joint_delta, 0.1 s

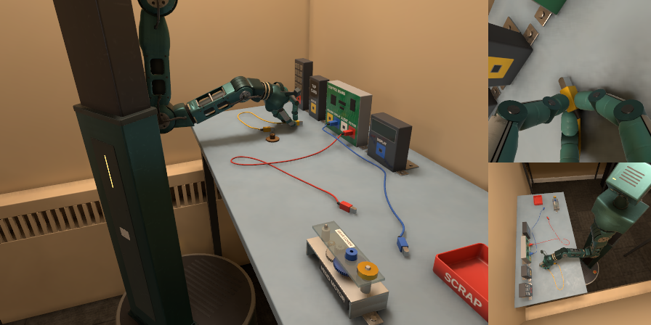R joints 38 -13 123 25 -36 156, 427 -206 25, 55 -23 -80, -74 32 -60, 9, tips 0 -10 151, 13 7 153, -12 7 153. Torso joints 677. Base. Camera -589 -867 461, 67 60 -44, 64 -77 -6

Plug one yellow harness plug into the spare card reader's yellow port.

R500508535479462527491t500504498i490494495m510495495 B500500500
